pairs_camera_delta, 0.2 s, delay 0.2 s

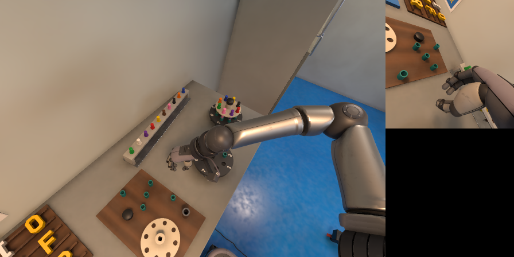R -44 130 575, -8 61 79, -99 -15 2, 18, tips 12 24 104, 20 55 105, 5 55 106, -8 34 55. Base. Camera 630, 8 -61 -79

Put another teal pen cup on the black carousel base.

position x=-89 y=+75 z=-44 rotation rx=-1.6 ry=+12.8 rz=+16.8 grip=+1 thumb thumb_x=+0 thumb_y=+0 thumb_z=+0 index index_x=+0 index_y=+1 index_z=+0 middle middle_x=+0 middle_y=+0 middle_z=+0 ring ring_x=+0 ring_y=+0 ring_z=+0
